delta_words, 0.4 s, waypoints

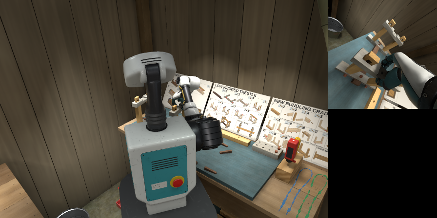R 56 729 1385, 9 99 14, -84 0 54, 34, tips 16 22 124, 24 71 125, 6 71 125, -10 43 56, -22 41 51. Base. Camera 960, -3 47 88, 100 7 0

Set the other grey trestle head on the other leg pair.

R down 3 tipaway 0 close 15t503536486i498479494m500481492r500500500l501499501 B500500500
